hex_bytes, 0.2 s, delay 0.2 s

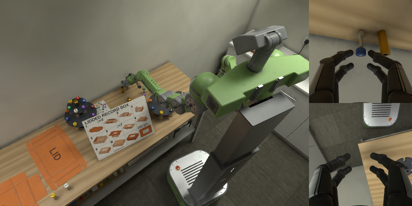R 537 1176 1087, 0 100 0, -90 0 -44, 46, tips 18 -31 146, 18 31 147, -18 31 147, -18 -31 147. L -181 1244 1182, -56 71 43, -61 0 -79, 33, tips 19 25 147, 18 -25 147, -18 -24 147, -18 25 146. Base. Camera 1324, 3 79 61, 100 -4 0

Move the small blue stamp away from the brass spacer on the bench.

800800800800800800A278008008008008008008008008008008008008097FA809800800800E8C80078B80080087B80080087B80080078D800800800800
